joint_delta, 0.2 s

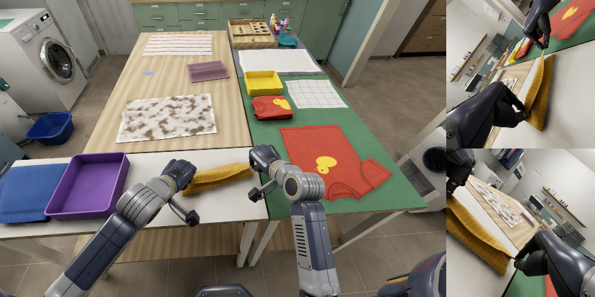R joints 83 -3 -84 113 17 -56 -27, 499 -126 71, 39 8 -92, 84 37 39, 0, tips 14 39 125, 17 51 126, 6 45 63, -10 43 56, -22 42 51. L joints 74 25 -105 121 5 -63 9, 445 91 71, 33 7 -94, -81 53 -24, 0, tips 15 -39 125, 17 -52 126, 6 -45 63, -10 -43 56, -22 -41 51. Torso joints 624. Base. Camera 110 -5 621, 65 -3 -76, -5 -100 0

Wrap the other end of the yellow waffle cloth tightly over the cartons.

R477458551502502497444500t503523491i503478490m500500500r500499500l501499501 L505499488502489502505500t502476490i503522490m500500501r500500500l501501501
